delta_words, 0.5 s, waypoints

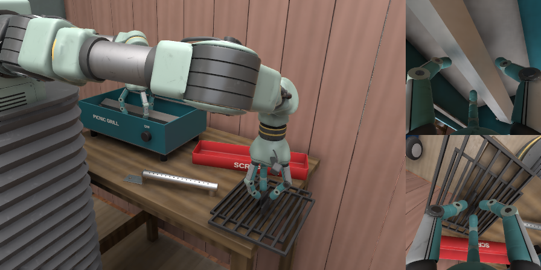R 162 440 654, 0 100 1, -84 -1 54, 27, tips 0 -22 147, 18 11 147, -18 11 146. L -218 402 1087, 0 100 0, 54 0 84, 91, tips 0 53 147, 46 -27 147, -46 -27 147. Base. Camera 510, 1 41 91, 100 -2 0

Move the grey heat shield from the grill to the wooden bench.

R left 1 away 1 open 20t500491500i509505500m492505500 L right 0 close 23t500488500i490506500m510506500 B500500500
